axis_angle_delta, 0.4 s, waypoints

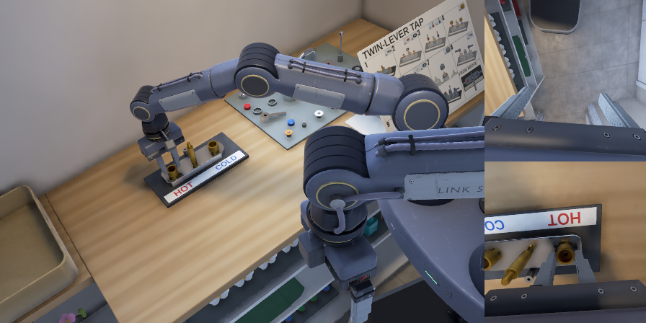R 581 -536 64, 0 0 -100, 96 27 -1, 30. L 427 127 382, 0 0 -100, 0 100 0, 110. Base. Camera 591 428 974, -15 -69 -71, -93 35 -14

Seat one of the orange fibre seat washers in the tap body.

right position: 0.0 0.1 0.3; gripper: 3.6
left position: 0.0 0.0 0.0
base: 0.0 0.0 0.0
